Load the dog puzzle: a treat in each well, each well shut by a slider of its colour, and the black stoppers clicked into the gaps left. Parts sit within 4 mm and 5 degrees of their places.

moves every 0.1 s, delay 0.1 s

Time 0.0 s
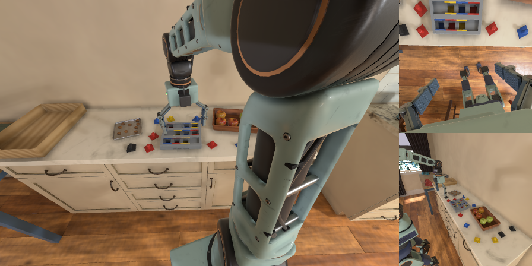C543 R488596358501600500595499530138e521504280

hold
B501502499
B505505496
B510511491
B516516486
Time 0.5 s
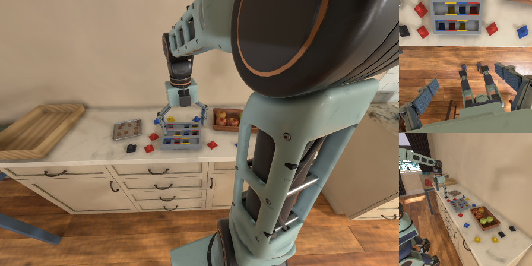C543 R488596358500600500595500530138e521504280

B521522482
B524526479
B527529476
B530531474
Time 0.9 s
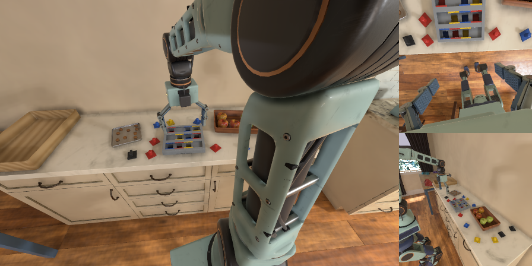C543 R488596358500600500595500530138e521504280

B533534472
B534535471
B534535471
B534535471
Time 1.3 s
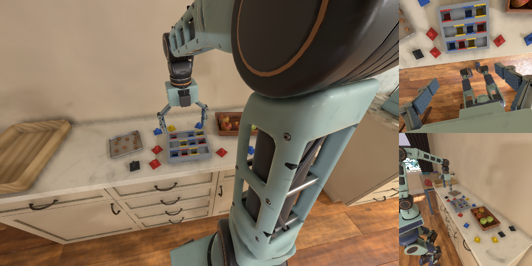C543 R488596358501600500595500530138e524504279

B532533472
B530531474
B527528477
B523525480
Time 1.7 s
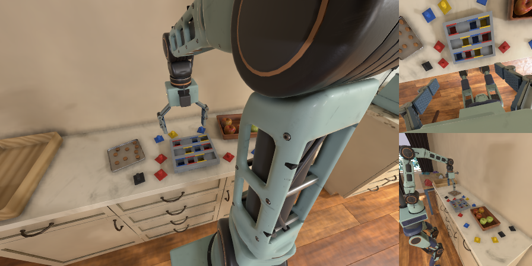C543 R488596358501600500595499530138e523504279

B519520483
B515516486
B510510491
B505505496
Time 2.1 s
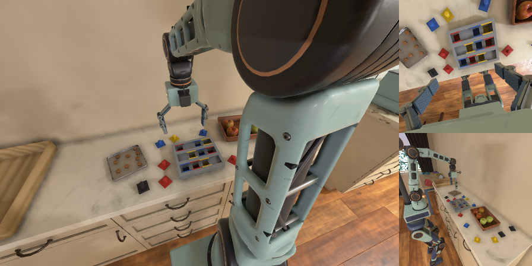C543 R488596358501600500595499530138e522504280

hold
hold
hold
hold
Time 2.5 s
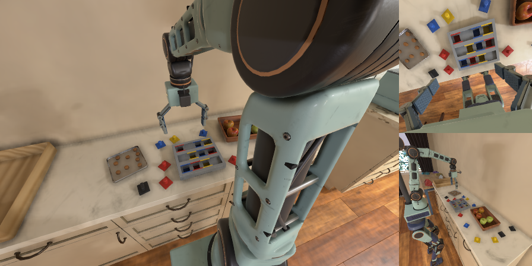C543 R488596358501600500595499530138e521504280

R489505500500500500460
R477510500500500500460
R462516500500500500460
R453519500500500501460
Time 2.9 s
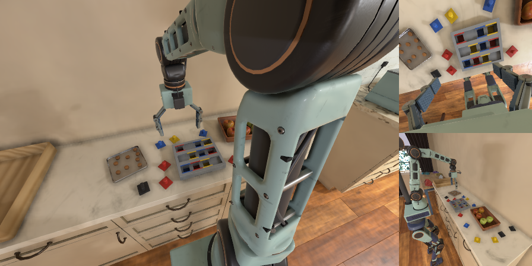C543 R482599358501600500595499530126e520504282

R457519500500500501460
R467516500500499501460
R482512500501499500460
R492508500501500501460
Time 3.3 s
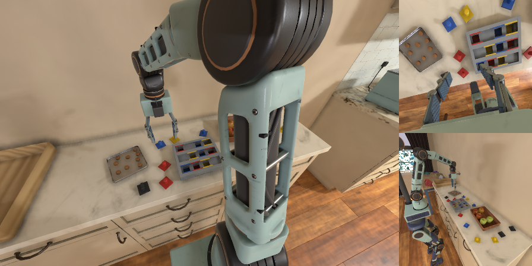C543 R465607358501600500595499531063e515508293

R498505499500500501467
hold
hold
hold
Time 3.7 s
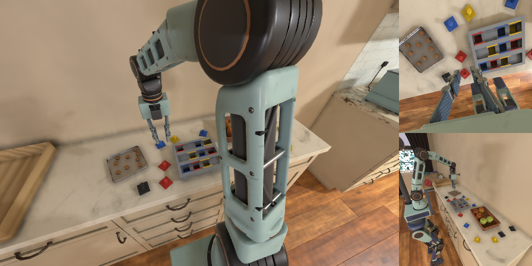C543 R464608358500600500595500531030e514508293

R492506500500499500500
R483514501500497500500
R470525501500494500500
R461532501501492500500
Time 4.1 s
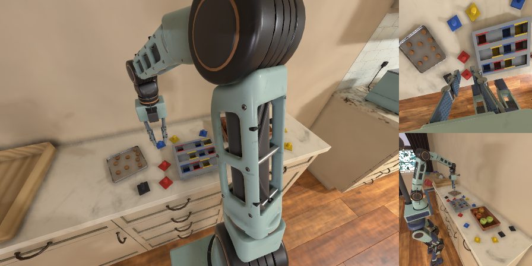C543 R457614358500600500594500535030e511510298

R455538500501491500500
R453539501500490500500
R455538501500490500500
R458536500501492501500
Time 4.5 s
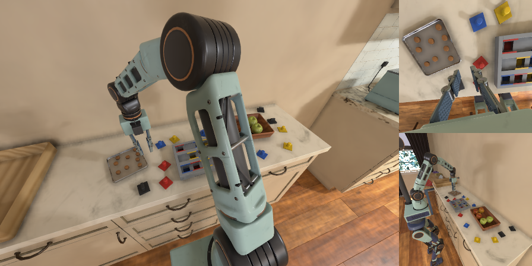C543 R437631359501600499587499548030e498520311

R469530500501494501500
R482524500501496501500
R492517501
R498510501
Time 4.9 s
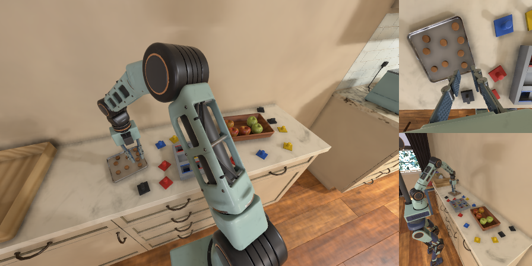C543 R428641359501600500584499554030e491527316

R501504500
R501501500
hold
hold
R499509501499506500500
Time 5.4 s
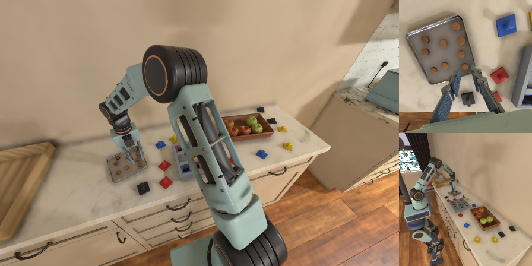C543 R428643359500600501584499554030e490528317

R498519501499512500500
R498523501500510500500
R499519500
R500511500500501500500
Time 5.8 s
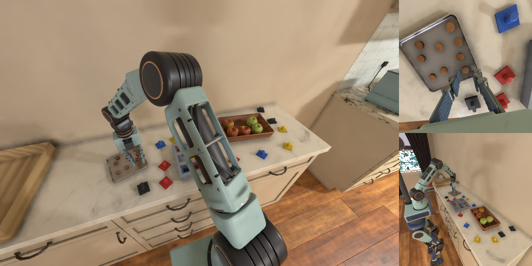C543 R427649359500600500590500543030e488531318

R500505501500500500484
hold
hold
hold
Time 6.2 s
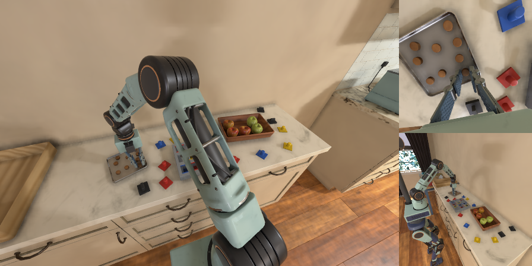C543 R427652359500600500590500543020e487532319

hold
R500500500500500500492
R500498500
R502489500
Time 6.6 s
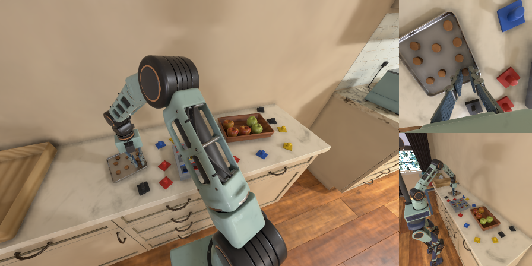C543 R427652359500600500590500543019e487532319

R507479502
R523478509500501500500
R540482516500502500500
R553486522499503500500e535485500
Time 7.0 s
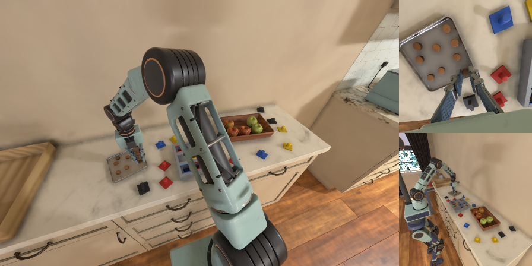C543 R432645361500600501591499543018e491528317

R560488524499503500500e536487501
R562492525500503500500e533489500
R562494525500503499500
R563496525500503499500
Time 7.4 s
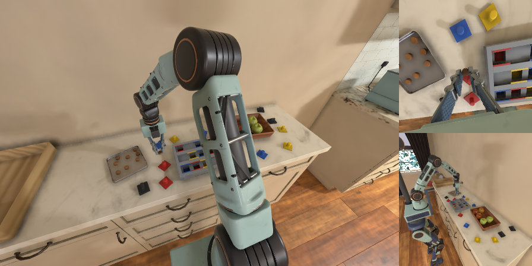C543 R457640371499600500592501538018e506521317

R564497525500503499500
R563497525
R561496524500502500500
R560496524500503500500
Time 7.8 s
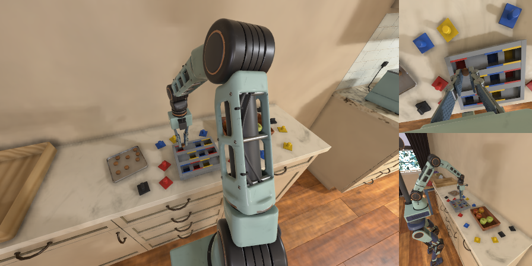C543 R484639381500600500594500535018e518520317

R557497523500503499500
R547501519500502499500
R532505513501502499500
R517507506501501499500
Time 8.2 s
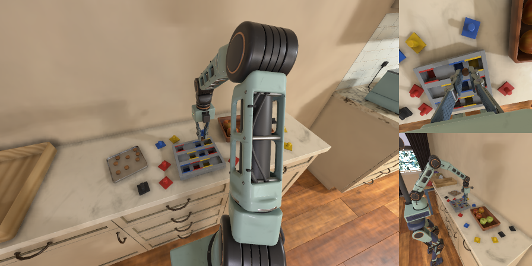C543 R508638391500600499595501531018e527521319

R505507502
R500505500
hold
hold
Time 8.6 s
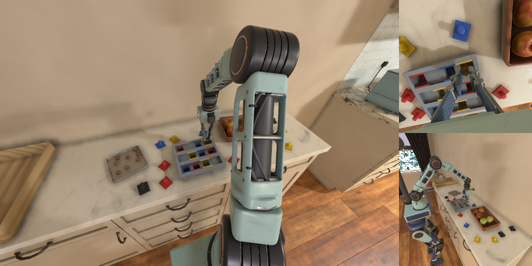C543 R513640392500600500595500531018e529522321

R500508500
R500515499
R500517499
R500513500
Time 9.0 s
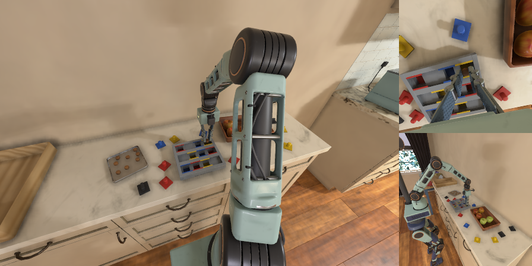C543 R513645392500600500595500531018e529524323

R500509500
R500506500
hold
hold
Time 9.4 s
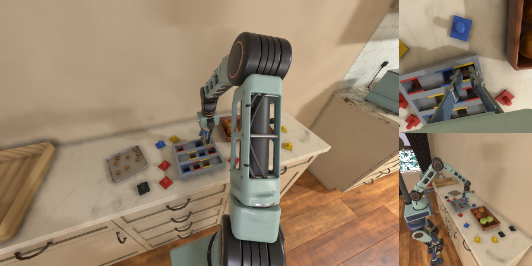C543 R513648392500600500595500531018e529525324

hold
R500500500500500500510
R500500500500500500506
hold
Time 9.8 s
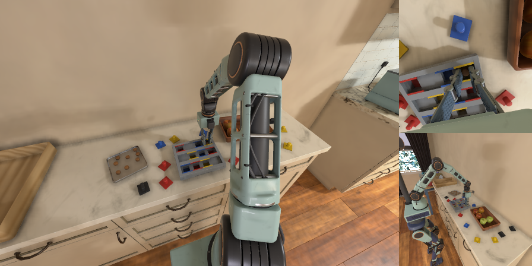C543 R513648392500600500595500531025e528525324

hold
hold
hold
R500494500
R500484500
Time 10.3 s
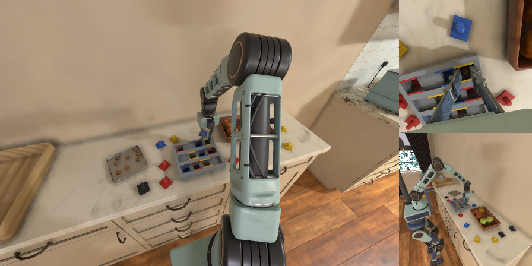C543 R513648392500600500595500531025e529525324

R491479498500500500505
R477483495
R460490492e487497497
R448496489
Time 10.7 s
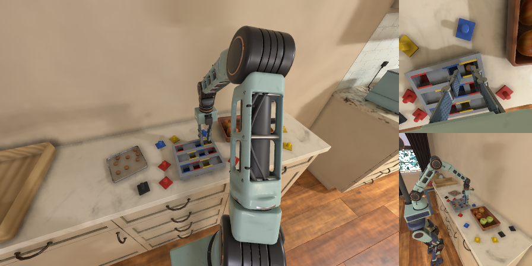C543 R508641391500600500595500531030e526522321

R442499488
R438499487
R438499487
R438499487
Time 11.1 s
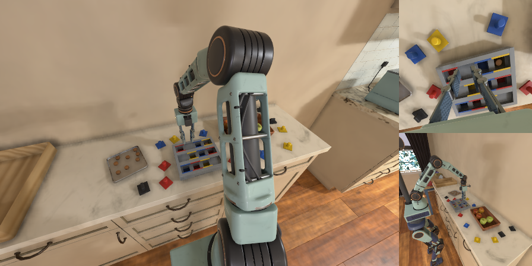C543 R484640386501600500595499531030e517522321

R438499487
R439499487
R438499487
R438499487
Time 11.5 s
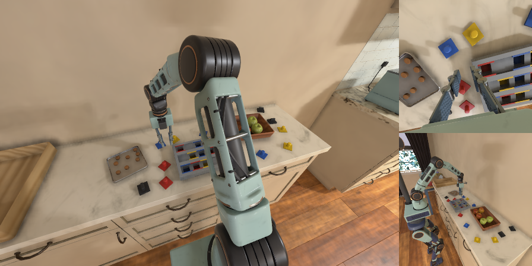C543 R453639380501600500595499530030e500527322

R439499488
R440500488
R441500488
R445499488
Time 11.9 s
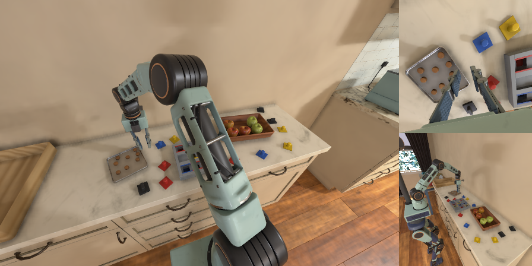C543 R430639376501600500595499531030e489533322

R455502490
R469508494
R483511497
R493509499e498507504
